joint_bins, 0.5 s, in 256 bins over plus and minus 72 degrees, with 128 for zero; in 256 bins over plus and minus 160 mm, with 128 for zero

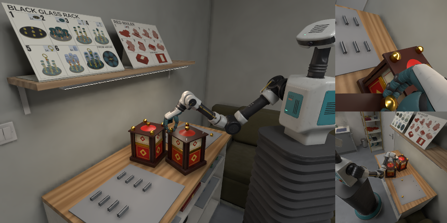R joints 36 13 91 12 -90 2, 589 -312 238, 0 1 -100, 100 -4 0, 17, tips 15 30 124, 24 61 125, 6 63 126, -10 41 59, -21 40 53. Torso joints 443. Base. Camera 775 729 724, -15 -93 -33, -99 15 0

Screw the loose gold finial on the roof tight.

141 106 96 56 115 215 6 128 127 129 127 128 129 128 129 128 127 129 127 128 129 126 128 128 128 128
